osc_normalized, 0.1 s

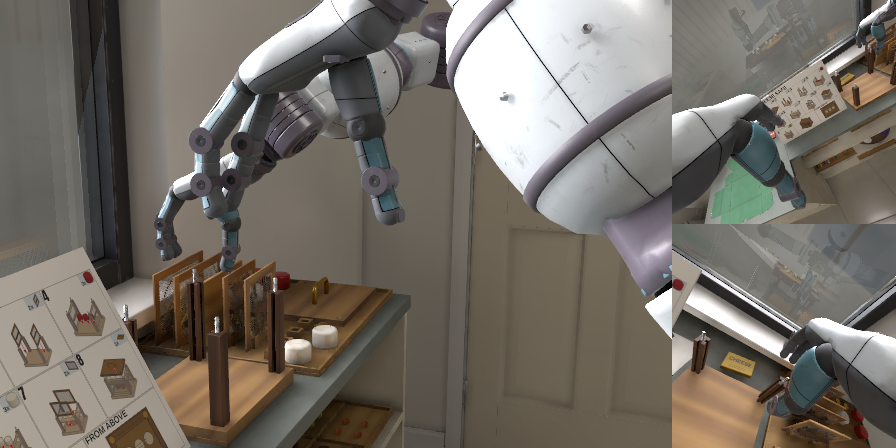R 811 60 210, 12 -1 -99, 99 -6 12, 76, tips 22 8 154, 33 104 155, 9 105 155. L 460 546 410, 0 1 -100, -100 2 0, 119, tips 21 14 152, 30 -130 154, 6 -130 154. Base. Camera 230 1171 543, 30 -93 -23, -95 -31 0

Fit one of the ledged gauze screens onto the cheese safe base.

[-0.011, -0.054, -0.002, 0.000, -0.004, 0.002, -0.16, 0.000, 0.019, 0.000, 0.000, -0.012, 0.000, 0.000, -0.017, 0.000, 0.000, 0.000, 0.000, 0.000, 0.000, 0.000, -1.00, 0.000, 0.000, 0.000, 0.000, 0.000, 0.000, 0.000, 0.000, 0.000, 0.000, 0.000, 0.000]
